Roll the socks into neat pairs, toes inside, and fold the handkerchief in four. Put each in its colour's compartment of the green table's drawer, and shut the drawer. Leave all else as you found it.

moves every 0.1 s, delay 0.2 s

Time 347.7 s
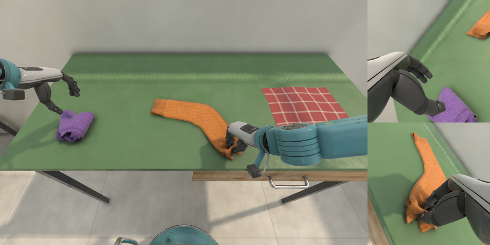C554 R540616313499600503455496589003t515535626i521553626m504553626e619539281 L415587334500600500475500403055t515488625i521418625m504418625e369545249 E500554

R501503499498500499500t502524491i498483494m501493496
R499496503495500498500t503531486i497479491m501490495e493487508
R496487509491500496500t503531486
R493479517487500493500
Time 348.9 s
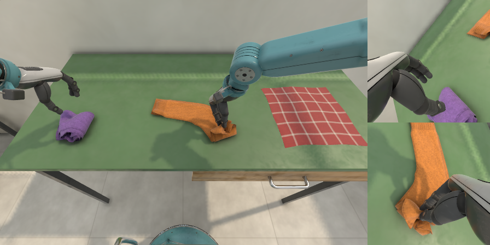C554 R532609331523587457460549578000t513538625i521551626m504551625e591522300 L415587334500600500475500403055t515488625i521418625m504418625e369545249 E500554

hold
R501500501500500500500
hold
hold
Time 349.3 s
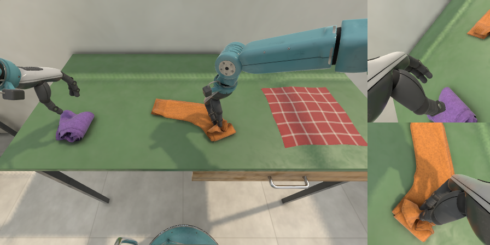C554 R530613334526582449463557573000t513538625i521551626m504551625e582529304 L415587334500600500475500403055t515488625i521418625m504418625e369545249 E500554

R500501500
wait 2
R500499500t504521491i499488495m500497498
R500498500t502499498i500507500m500512500
R500497500t502480500i500522501m500520501
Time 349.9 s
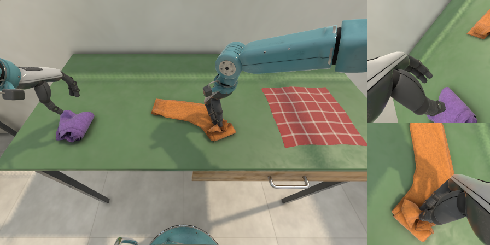C554 R530613334526582449463557573000t513538625i521551626m504552625e582529304 L415587334500600500475500403055t515488625i521418625m504418625e369545249 E500554

Rt502475500i500525500m501524500
Rt501476500i500522499m501518500
Rt500489499
Rt500497500m500505500
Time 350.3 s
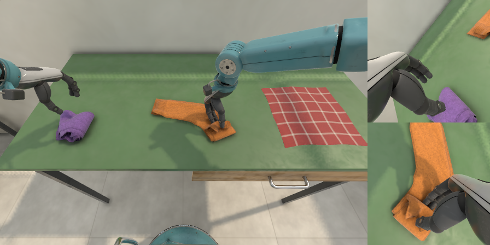C554 R530612334526582449463557573037t515520625i521572627m504573625e582528304 L415587334500600500475500403055t515488625i521418625m504418625e369545249 E500554

R500499500t500501500i501504499
R500496501i501504500m499503500
R499492502
R499487502502500501500i500501500
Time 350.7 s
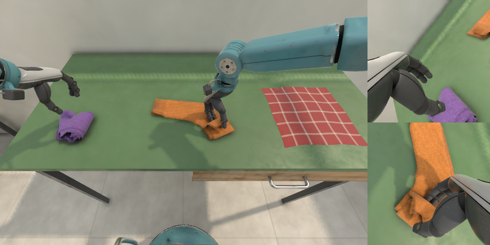C554 R530611334526582449463557573050t515514624i521579625m504579625e582528304 L415587334500600500475500403055t515488625i521418625m504418625e369545249 E500554

R500484500505500502500i500499500m500499500e508484495
R502486496511500505500i500498500
R505489492517501508500
R507494488521501510500
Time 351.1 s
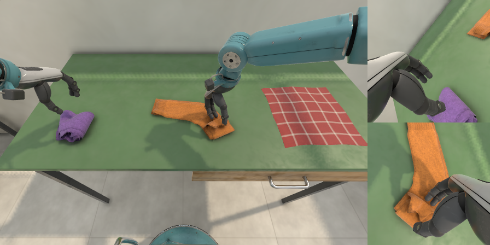C554 R530606334524585454462552576050t515515624i522580625m504580625e584525303 L415587334500600500475500403055t515488625i521418625m504418625e369545249 E500554

R507497485524501512500
R506499484525501513500
R506499484525501513500
R506499486523501511500
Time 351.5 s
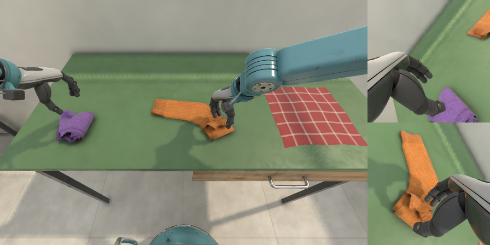C554 R532604330509598483457519588049t515515624i522579625m504579625e598519296 L415587334501600500475500403055t515488625i521418625m504418625e369545249 E500554

R504499489519500509500
R502499494512500506500
hold
hold
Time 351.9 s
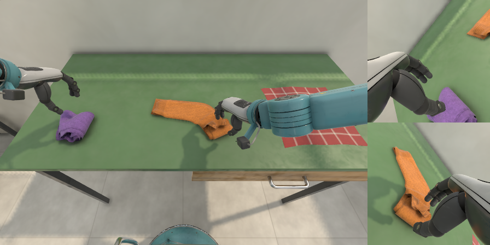C554 R534604326494599513458486590049t515515624i522579625m504579625e613529287 L415587334500600500475500403055t515488625i521418625m504418625e369545249 E500554

hold
R501507501t500501500i500499500m500499500
R502515501500501500500t500505500i500495500m500495500
R503521501500502500500
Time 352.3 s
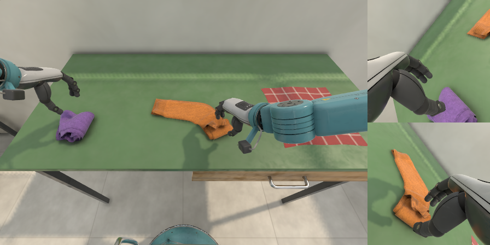C554 R534604326493599515458483589049t515515624i522579625m504579625e614531286 L415587334500600500475500403055t515488625i521418625m504418625e369545249 E500554

R503522501500502500500t500505500i500496500m500496500e497513503
R502521501500502500500t500504500i500496500m500496500e496511504
R502518501t500504500i500496500m500496500
R501511501501501500500t500504500i500496500m500496500
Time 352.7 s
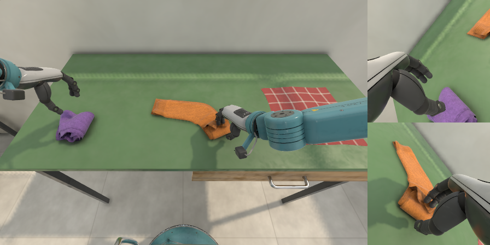C554 R535613326493599515460484590039t515520624i522574625m504574625e614536286 L415587334500600500475500403055t515488625i521418625m504418625e369545249 E500554

R501505501502501501500t500504500i500496500m500496500
R501504501502500501500t500504500i500496500m500496500
R501504502502500501500t500504500i500496500m500496500
R500504502503500501500t500505500i499496500m500496500
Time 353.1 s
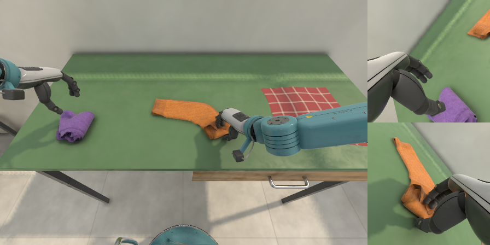C554 R535615327492598518461481590032t515524624i522570625m504570625e613540287 L415587334500600500475500403055t515488625i521418625m504418625e369545250 E500554

R500504501504501501500i499496500m500496501
R500504501504501502500t500505500i500496500m500496501
R501504501505500503500t500504500i500495500m500496500
R501505501506500503500t500504500i500495500m500495500
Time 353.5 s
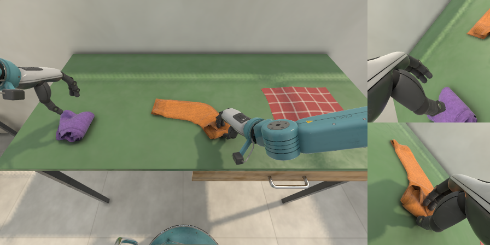C554 R535615328491597523462475589023t515528624i521566625m504566625e614542286 L415587334500600500475500403055t515488625i521418625m504418625e369545249 E500554

R501505501507500503500t500504500i500495500m500495500
R500505501505500502500t500504500i500494500m500495500
Rt499504500i500494500m500494500
Rt500504500i500493499m500494499
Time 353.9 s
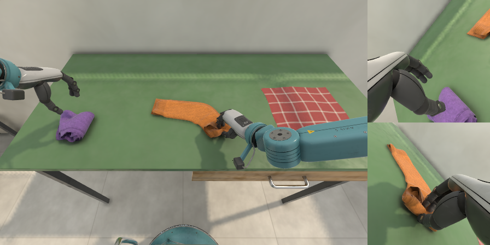C554 R534615329486594532463465586014t516533624i521562626m504562626e616546284 L415587334500600500475500403055t515488625i521418625m504418625e369545250 E500554

R501504500t500504500i500492499m500499499
Rt500505500i500492499
R502504498t500506499i500493499
R507503494t500507499i499497499
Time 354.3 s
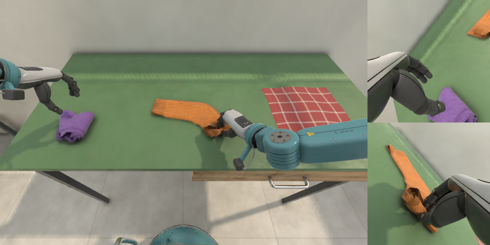C554 R534615329486593533463464586008t516536625i522557626m504560625e616547283 L415587334500600500475500403055t515488625i521418625m504418625e369545249 E500554

R513502488t499507499
R520501482t500506500e516496481
R523500479t500506500i500497499m500499500
R520497482497499498500t500506499
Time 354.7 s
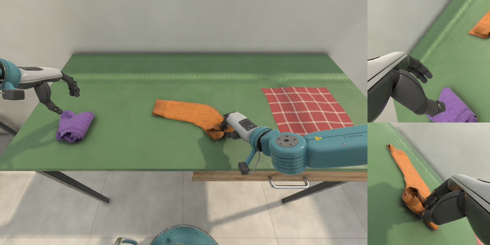C554 R538615326486593533463464586004t515540625i521557627m504561625e618547280 L415587334500600500475500403055t515488625i521418625m504418625e369545249 E500554

R515493487494496497500t501506497i500492497m500498499e516491477
R505486498490493495500t502516493i499486495m500494498
R496481507487490493500t503524489i498480492m501491497e497473508
R486480516484488491500t503527487i498479491m501492497e485464526
